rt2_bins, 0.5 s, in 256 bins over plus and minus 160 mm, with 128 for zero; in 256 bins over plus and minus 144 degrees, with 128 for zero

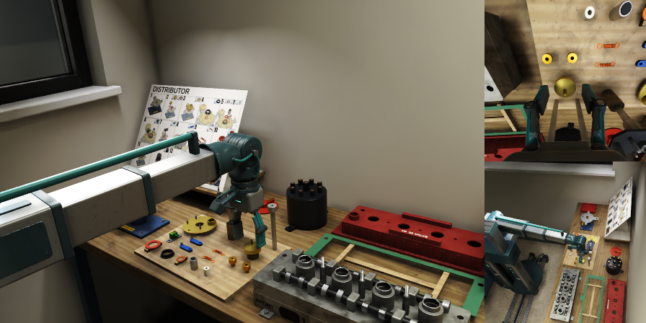R -33 -732 68, 0 0 -100, 100 -4 0, 58. Base. Camera -609 -66 587, 62 -71 -34, -77 -63 -8

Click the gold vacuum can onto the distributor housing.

0 128 128 120 128 128 128 100 128 128 128
